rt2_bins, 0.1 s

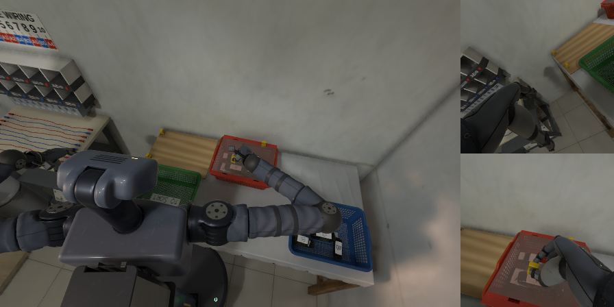R 464 -295 922, 21 47 -86, 93 -36 3, 2, tips 15 35 124, 16 59 125, 7 45 63, -10 43 56, -22 42 51. L 360 411 992, 0 0 -100, -98 20 0, 96, tips 15 12 123, 21 -106 124, 4 -106 125, -13 -107 122, -28 -104 102. Base. Camera -150 -250 1780, 60 -2 -80, -1 -100 2

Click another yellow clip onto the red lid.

0 115 114 128 128 128 129 255 128 128 128 128 128 128 128 128 128 128 128 129 128 128 128 128 128 128 128 128 128 0 128 128 128 128 128 128 128 128 128 128 128 128 128 128 128 128 128 128
